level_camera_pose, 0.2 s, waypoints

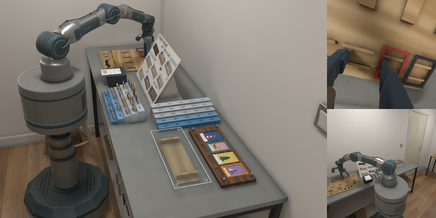R -90 946 2282, -2 100 5, -24 -5 97, 77. Base. Camera 974, 2 52 85, 100 -3 0
R478736821498600505476495597077 B500500500

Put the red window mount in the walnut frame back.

R478735820498600505475495597077 B500501500
